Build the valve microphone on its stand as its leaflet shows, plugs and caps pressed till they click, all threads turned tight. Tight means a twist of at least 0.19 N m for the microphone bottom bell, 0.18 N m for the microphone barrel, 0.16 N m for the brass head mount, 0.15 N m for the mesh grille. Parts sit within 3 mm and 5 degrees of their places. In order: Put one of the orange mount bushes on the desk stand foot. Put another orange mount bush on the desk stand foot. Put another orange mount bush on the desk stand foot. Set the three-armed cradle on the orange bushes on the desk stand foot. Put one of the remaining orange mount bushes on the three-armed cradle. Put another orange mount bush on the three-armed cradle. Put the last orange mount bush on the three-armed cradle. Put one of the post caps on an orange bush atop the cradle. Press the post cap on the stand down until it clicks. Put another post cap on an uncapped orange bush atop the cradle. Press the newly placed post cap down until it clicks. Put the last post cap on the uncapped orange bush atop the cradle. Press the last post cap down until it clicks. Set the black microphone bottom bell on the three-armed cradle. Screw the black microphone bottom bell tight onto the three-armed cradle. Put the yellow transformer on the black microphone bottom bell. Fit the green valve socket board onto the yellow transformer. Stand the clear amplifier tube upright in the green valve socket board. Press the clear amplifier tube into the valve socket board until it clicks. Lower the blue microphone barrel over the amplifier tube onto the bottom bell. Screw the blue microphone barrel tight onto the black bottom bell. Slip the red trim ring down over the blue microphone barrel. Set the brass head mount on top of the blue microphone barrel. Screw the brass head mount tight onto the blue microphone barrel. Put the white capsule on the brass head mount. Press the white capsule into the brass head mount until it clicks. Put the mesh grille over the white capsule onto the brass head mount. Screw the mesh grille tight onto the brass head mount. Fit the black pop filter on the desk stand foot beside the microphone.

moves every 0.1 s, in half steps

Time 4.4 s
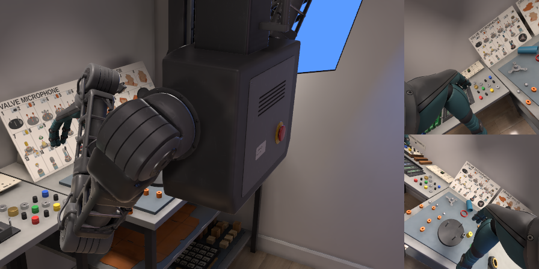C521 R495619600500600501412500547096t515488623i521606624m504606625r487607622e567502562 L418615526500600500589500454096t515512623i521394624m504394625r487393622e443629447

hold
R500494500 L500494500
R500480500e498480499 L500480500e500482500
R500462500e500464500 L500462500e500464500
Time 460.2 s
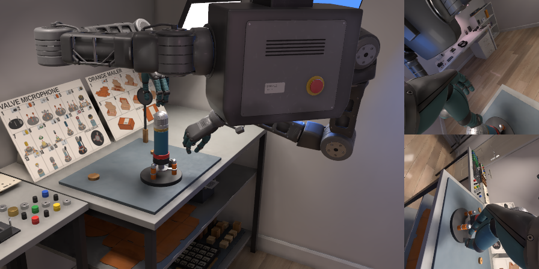C521 R497653610480589542410500457004t515533624i516560626m506544574r490540566e610627574 L463603593499600500435499576059t515490624i524417625m506416625r490460566e406552538

R531460559474528489500 L500502500
R531460559471528489500
R533460560473528490500e490484545
R533460560471528492500e496478554
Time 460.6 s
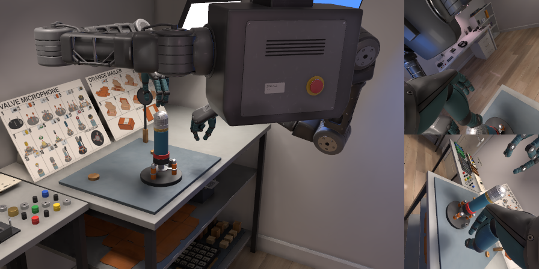C521 R504645621494596526403500476004t515533624i516560626m506544574r490540566e607625580 L463603593499600500435500576059t515490624i524417625m506416625r490460566e406553538

R535460562471528492500
R534460559472528495500
R531462557472526497500
R525470547477522498500
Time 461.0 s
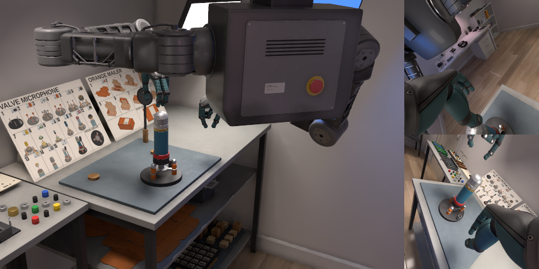C521 R511637632500600506400500495004t515533624i516560626m506544574r490540566e605622588 L463603593499600500435500576059t515490624i524417625m506416625r490460566e406553538

R519478536484516498500
R510488517491508499500
R505496506
hold
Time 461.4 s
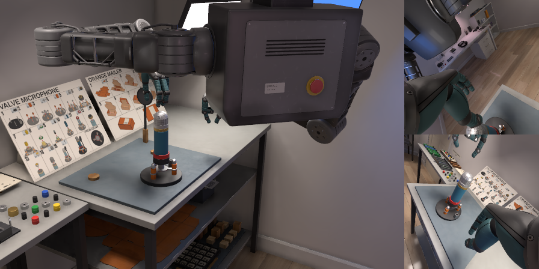C521 R513634635501600500400501500004t515533624i516560626m506544574r490540566e604620591 L463603593499600500435500576059t515490624i524417625m506416625r490460566e406553538

hold
hold
hold
L499500502
L499498502
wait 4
R502500501 B500501501
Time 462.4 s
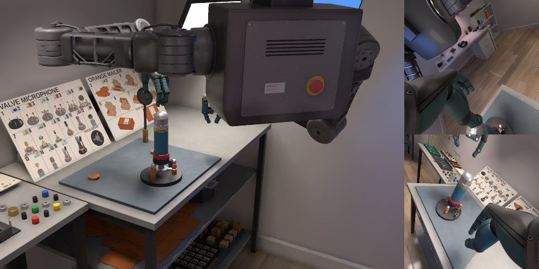C521 R513634635501600500400501500004t515533624i516560626m506544574r490540566e604620591 L463603593499600500435500576059t515490624i524417625m506416625r490460566e406552538

R505500503500502500500 B499501502
R507500505 B499501503
R511502505500502500500 B499501504
R511500508500502500500 B498502506
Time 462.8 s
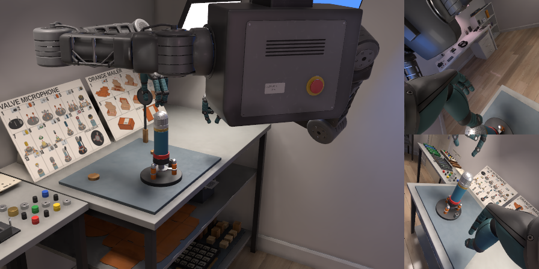C521 R513635635501600500400501500004t515533624i516560626m506544574r490540566e604620591 L462603592499600500434500575059t515490624i524417625m506416625r490460566e406553537

R513500509500504500500 B497502507
R517502507 B497503508
R519502511500504500500 B498503509
R521500515500504500500 B497503511
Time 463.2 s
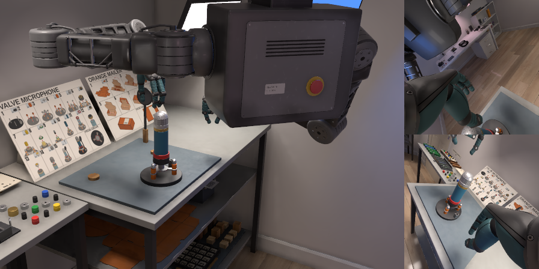C521 R513635635501600500400501500004t515533624i516560626m506544574r490540566e604620591 L460603589499600500432500574059t515490624i524417625m506416625r490460566e405552532

R524500515500504500500 B496504512
R528500515500506500500 B496505513
R527500517500506500500 B496505514
R530498519500506500500 B495505515
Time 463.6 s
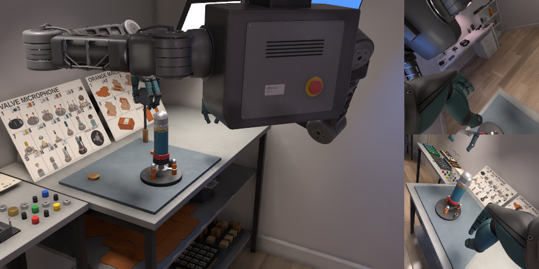C521 R513635635500600500400500500004t515533624i516560626m506544574r490540566e604620590 L456603584499600500430500571059t515490624i524417625m506416625r490460566e403552525

R536500518500506500500 B495505516
R536502518500506500500 B495506517
R536500521500508500500 B495506518
R540498524500508500500 B494507519
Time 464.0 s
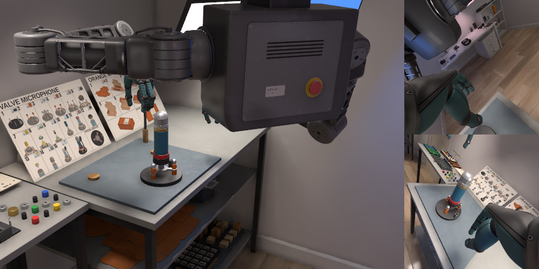C521 R513635635500600500400500500004t515533624i516560626m506544574r490540566e604620590 L452603577499600500426500568059t515490624i524417625m506416625r490460566e402553516

R543500523500508500500 B494507520
R544502524500508500500e526500491 B494508521
R547500527500508500500 B494508522
R547500527500508500500 B494509522
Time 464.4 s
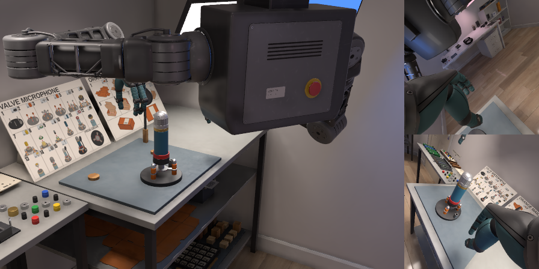C521 R513634635500600500400500500004t515533624i516560626m506544574r490540566e604620589 L447603568499600500422500563059t515490624i524417625m506416625r490460566e400552504

R550502526500510500500 B494509523
R552500527500510500500 B494509524
R555500527500510500500 B494509525
R555500530500510500500 B494510525
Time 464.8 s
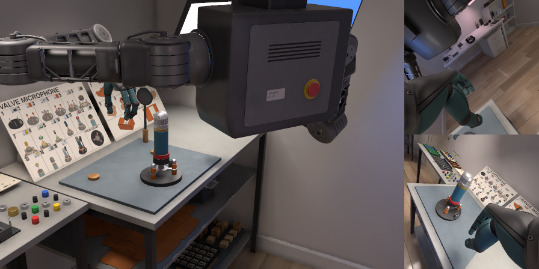C521 R513635635500600500400500500004t515533624i516560626m506544574r490540566e604619588 L441603557499600500418500558059t515490624i524417625m506416625r490460566e399552490

R555500530500510500500 B493510525
R558500529501510498500 B493511525
R562502527500510497500e535496488 B494511526
R559500530500510500500 B495511526
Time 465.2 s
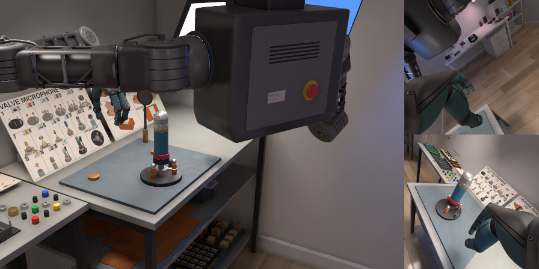C521 R513635635501600501400501500004t515533624i516560626m506544574r490540566e603617587 L435603546499600500414500552059t515490624i524417625m506416625r490460566e398552476

R559500530500510500500 B494511526
R562500530500510500500 B494512526
R563500528500512500500 B495512527
R561500529500512500500 B495512527
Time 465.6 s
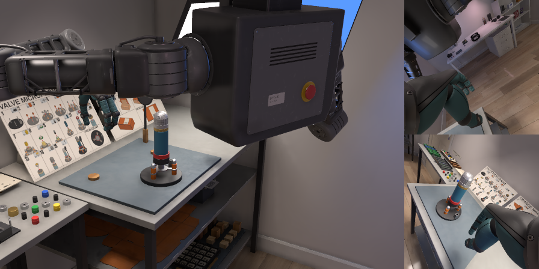C521 R513635635500600500400500500004t515533624i516560626m506544574r490540566e602616585 L430603533499600500411500545059t515490624i524417625m506416625r490460566e398552461

R562500530500510500500 B495512527
R566502528498510499500 B495512526
R563500528500510500500 B495512526
R563500528501510498500 B496512526
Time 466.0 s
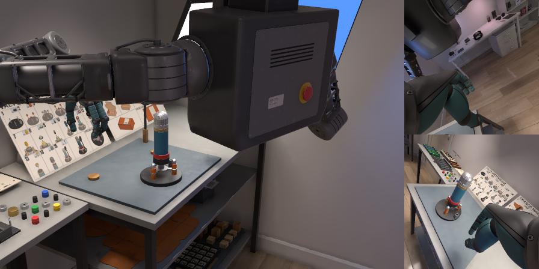C521 R513635635500600500400500500004t515533624i516560626m506544574r490540566e602614583 L425603521499600500408500538059t515490624i524417625m506416625r490460566e399552446

R563500525501510498500 B496512526
R560500526500510500500 B496511526
R563500525500510500500 B497511525
R561500524500510500500 B497511525
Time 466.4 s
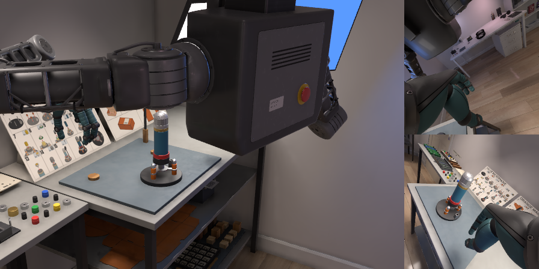C521 R513635635500600500400500500004t515533624i516560626m506544574r490540566e600612580 L421603508500600500405500531059t515490624i524417625m506416625r490460566e401552432

R557498526500510500500 B497511524
R561502521500510500500e522500479 B498511524
R557502524501510498500e520500480 B498511523
R555500522501508498500 B497510522
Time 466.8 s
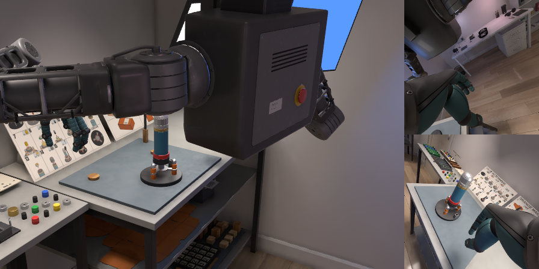C521 R512635635500600501400500500004t515533624i516560626m506544574r490540566e596612577 L418603497499600500403500525059t515490624i524417625m506416625r490460566e403553419

R555500520498508499500 B498510521
R555500520500508500500 B499510521
R546500521500508500500 B499509520
R549500518500508500500 B499509519
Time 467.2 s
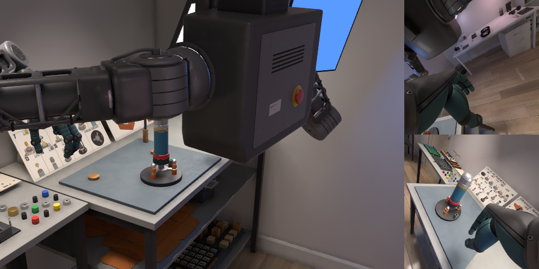C521 R512634635500600500400500500004t515533624i516560626m506544574r490540566e593611574 L415603487499600500402500519059t515490624i524417625m506416625r490460566e405553408

R549500518500508500500 B499508518
R543498516500508500500 B499508517
R540502514500506500500 B499507516
R538500515501506498500 B499507515
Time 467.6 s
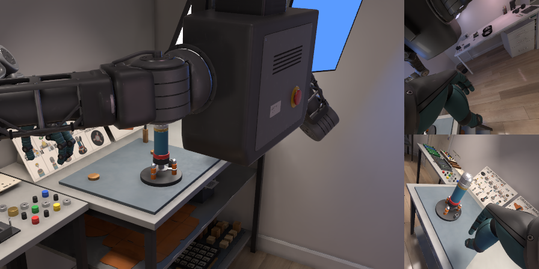C521 R512634635500600500400500500004t515533624i516560626m506544574r490540566e590610571 L414603478500600500401500514059t515490624i524417625m506416625r490460566e407553400

R537500514501506498500 B500506514
R533500512 B500506513
R529500511500504500500 B500505512
R529500508500504500500 B499505511
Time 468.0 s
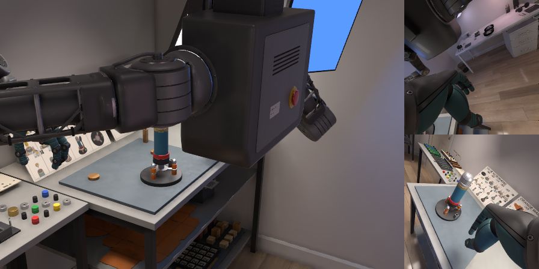C521 R512635635500600501400500499004t515533624i516560626m506544574r490540566e588610570 L413603472500600500401500510059t515490624i524417625m506416625r490460566e409553393

R526500509500504500500 B500504509
R521500508500504500500 B500504508
R516500509 B500503507
R514500505500502500500 B500503506
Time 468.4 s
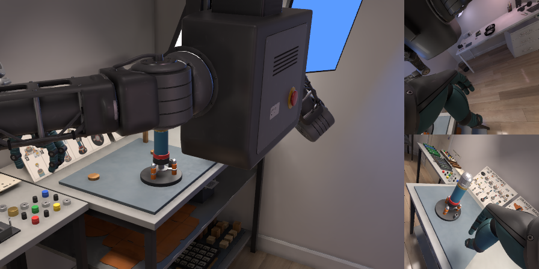C521 R512634635500600501400500500004t515533624i516560626m506544574r490540566e586610568 L412603468500600500400500508059t515490624i524417625m506416625r490460566e411553389

R512502504 B500502504
R506500502500502500500 B500501503
R506500502
hold
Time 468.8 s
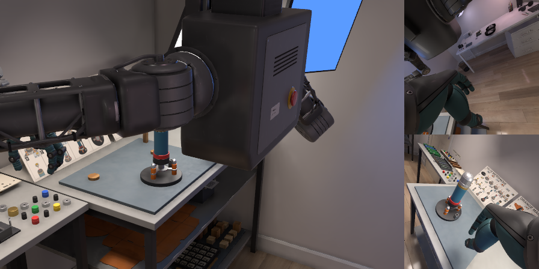C521 R512635635500600500400500500004t515533624i516560626m506544574r490540566e586610568 L412603467500600499400500507059t515490624i524417625m506416625r490460566e411553388

hold
hold
hold
hold
Rt500497501i500505501m500499502
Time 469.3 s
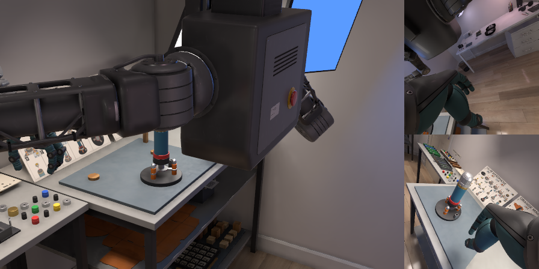C521 R512635635500600501400500500004t515533624i516560626m506544574r490540566e586610568 L412603467500600499400500507059t515490624i524417625m506416625r490460566e411553388

Rt499485502i501517502m499502517
Rt500473502i503530502m498522540
Rt500463498i505532499m499552545
Rt501472497i506527496m501553531
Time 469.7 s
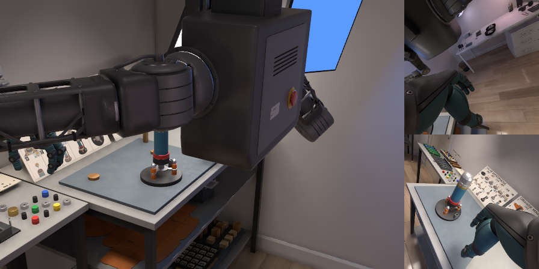C521 R512635635500600501400500500057t515506626i519591628m504566616r490540566e586610568 L412603467500600499400500507059t515490624i524417625m506416625r490460566e411553388

Rt500481496i505515496m502539509
Rt500492498m501518500
hold
hold
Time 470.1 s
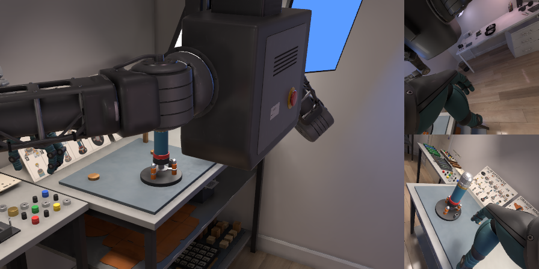C521 R512635635500600501400500500096t515488623i523602625m506606625r490540566e586610568 L412603467500600499400500507059t515490624i524417625m506416625r490460566e411553388

hold
R498504503504498498500
R494512508509494494500
R490522515515488489500e491498513
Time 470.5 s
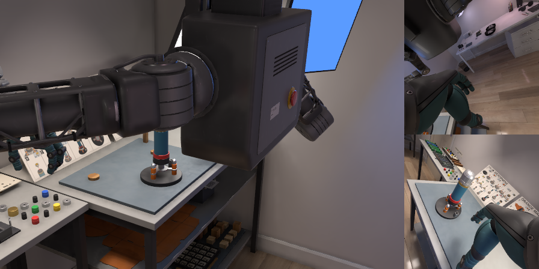C521 R511636636503600505400503497096t515488623i523602625m506606625r490540566e586609569 L412603467500600499400500507059t515490624i524417625m506416625r490460566e411553388

R484532523522482484500e486500520
R479538529528474478500e483498524
R479544536536468474500e482494529
R477544543542462469500e481492530
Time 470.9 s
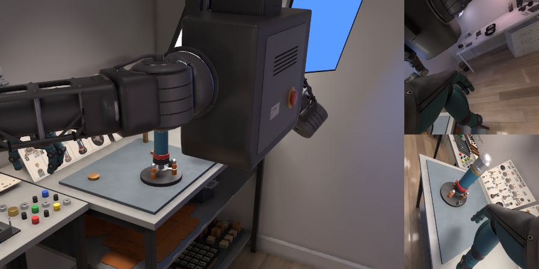C521 R508644644516595528404522481096t515488623i523602625m506606625r490540566e582609573 L412603467500600499400500507059t515490624i524417625m506416625r490460566e411552388

R475544549550454462500e480490535
R475538556554446455500e476488540
R475532563558440450500e476486540
R474522567561434445500e475482541
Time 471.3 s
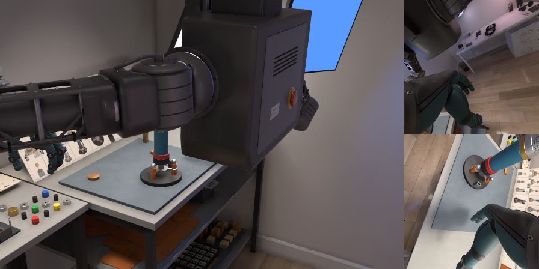C521 R503651657524569568430561464096t515488623i523602625m506606625r490540566e578606581 L412603467500600499400500507059t515490624i524417625m506416625r490460566e411553388

R470508569563428439500e476478540
R465496569565424433500e476476540
R461484565566422429500e478474538
R455476559565420423500e480472538
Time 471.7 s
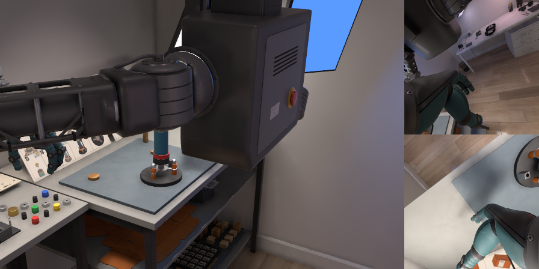C521 R495647672500523597487597478096t515488623i523602625m506606625r490540566e573602590 L412603467500600499400500507059t515490624i524417625m506416625r490460566e411552388

R449468550565422419500e482470536
R448466539564424418500e486468534
R447468526562428417500e488468531
R450474516559432414500e490468527
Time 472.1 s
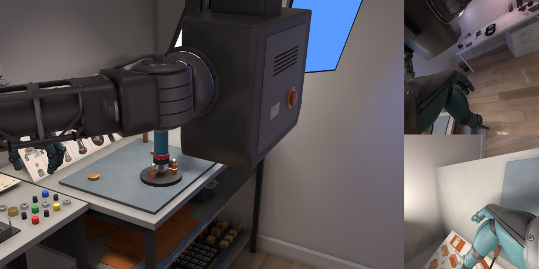C521 R482640679453494588544585530096t515488623i523602625m506606625r490540566e569595597 L412603467500600499400500507059t515490624i524417625m506416625r490460566e411552388

R452480505557438418500e491468526
R458488497553444422500
R466498493548450429500
R474504489543456437500
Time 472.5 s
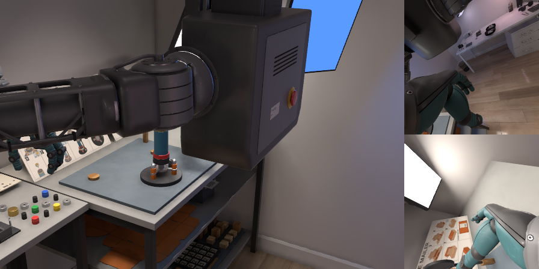C521 R473638678421501562558536573096t515488623i523603625m506606625r490540566e568590601 L412603467500600499400500507059t515490624i524417625m506416625r490460566e411552388

R481506489537464445500
R487508491531472453500e498478513
R493508493524478466500
R496506495516484477500
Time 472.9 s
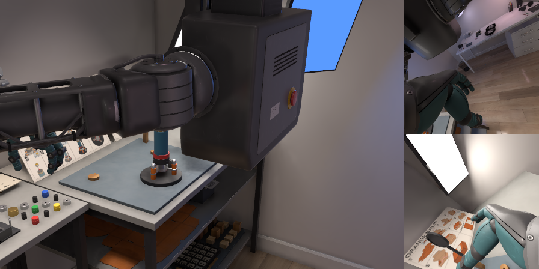C521 R470640675413515547548503588096t515488623i523603625m506606625r490540566e568585603 L412603467500600499400500507059t515490624i524417625m506416625r490460566e411553388

R498504496508492489500
R498502499503498495500
R500500500
hold
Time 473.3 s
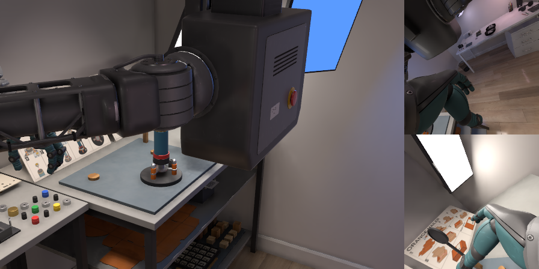C521 R470641675413518546546499589096t515488623i523603625m506606625r490540566e568585604 L412603467500600499400500507059t515490624i524417625m506416625r490460566e411552388

hold
hold
hold
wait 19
R481518509t500516501i500490500m500489500
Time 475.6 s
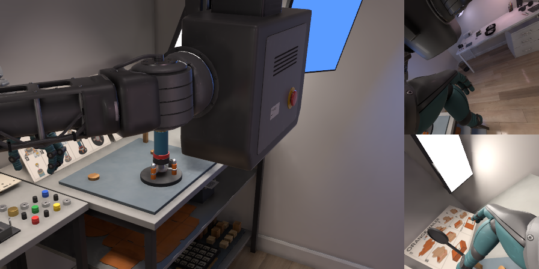C521 R470641675413517546547499588096t515489623i523603625m506606625r490540566e568585604 L412603467500600499400500507059t515490624i524417625m506416625r490460566e411552388

R462540519t500517501i500489500m500488500
R440562529t500515501i500489500m500488500
R433570535t500514500i500489500m500488500
R439560530t500515500i500488500m500488500
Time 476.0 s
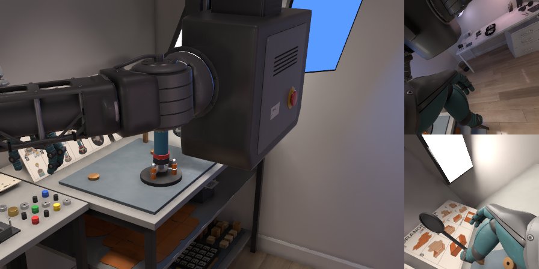C521 R458653681413517546546499589062t515511624i523587626m506588625r490540566e555598599 L412603467500600499400500507059t515490624i524417625m506416625r490460566e411552388

R456544520t500514500i500489500m500488500
R479524512t500510500i500489500m500488500
R494510505t500509500i500488500m500488500
R499502502i500488500m500488500
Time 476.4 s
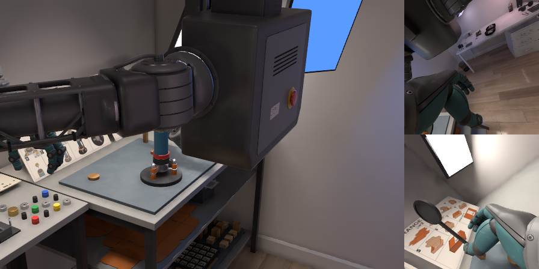C521 R454658683413517546547499588033t515524624i523571626m506573625r490540566e545603597 L412603467500600499400500507059t515490624i524417625m506416625r490460566e411552388

Rt500502500i500494500m500495500
Rt500502500i500497500m500495500
Rt501504499i500497499m500498499r500500499
Rt500501500i500499500m500498500
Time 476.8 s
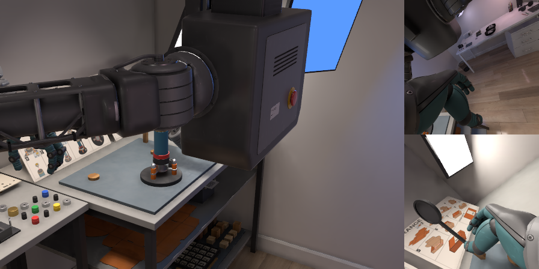C521 R454658683413518546547499588023t515528624i523566625m506567625r490540566e544603597 L412603467500600499400500507059t515490624i524417625m506416625r490460566e411552388

hold
R499500502
R483500510r500500501
R466500517499500502500
R458502521
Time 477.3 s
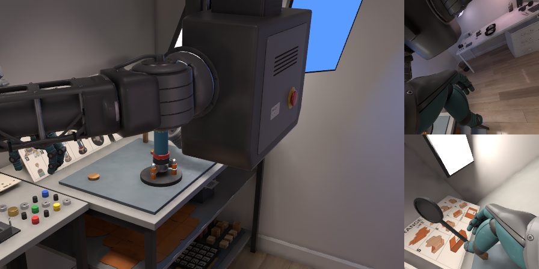C521 R450658685413517546547500589024t515527624i523566626m506567625r490540566e540604596 L412603467500600499400500507059t515490624i524417625m506416625r490460566e411553388

R464504519
R482504512
hold
hold
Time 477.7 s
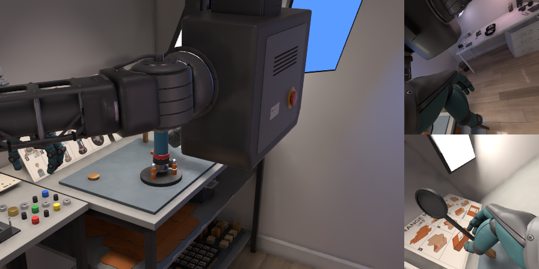C521 R446658688413517546547500588024t515527624i523566626m506566625r490540566e533604595 L412603467500600499400500507059t515490624i524417625m506416625r490460566e411552388

R500500500
Rt500505500i500494500m500495500
hold
Rt500505500i500494500m500495500
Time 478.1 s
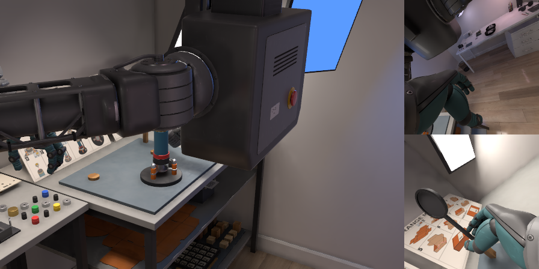C521 R445658688413517546547500588017t515530625i523562626m506563625r490540566e532604595 L412603467500600499400500507059t515490624i524417625m506416625r490460566e411552388

Rt500505500i500494500m500495500
Rt500505500i500494500m500495500
Rt500505500i500494500m500495500
Rt500505500i500493500m500495500
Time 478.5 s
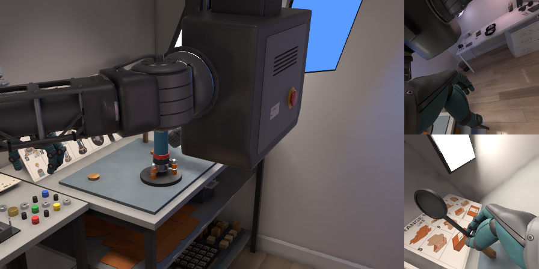C521 R446658688413517546547500588005t515536625i524556626m506557625r490540566e532604595 L412603467500600499400500507059t515490624i524417625m506416625r490460566e411552388

Rt500505500i500498499m500495500
Rt500502499i500496498m500499499
Rt501507497i499494498m500497498r500500499
Rt501513495i498491497m500495496r500500497
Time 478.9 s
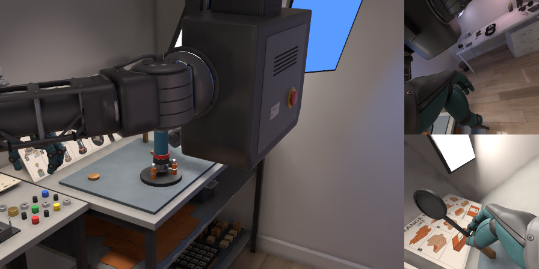C521 R446658688413517546547500588003t515537625i525554626m506555625r490540566e532604595 L412603467500600499400500507059t515490624i524417625m506416625r490460566e411552388

Rt501516495i497490497m500493497
R500496500t501515495r500500497
R500478500r500500497
R500452500t502514495r500500497
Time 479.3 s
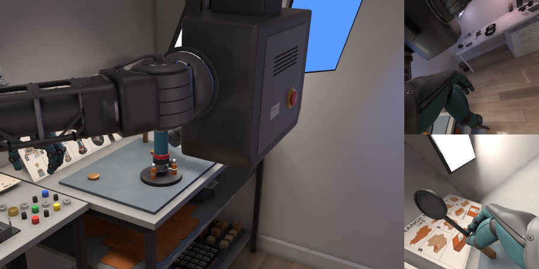C521 R446657688413517546547500588001t515538624i524554626m507555625r490540562e534604596 L412603467500600499400500507059t515490624i524417625m506416625r490460566e411553388

R500422500r500500497
R502406497
R518410481r500501497
R537430462500502500500
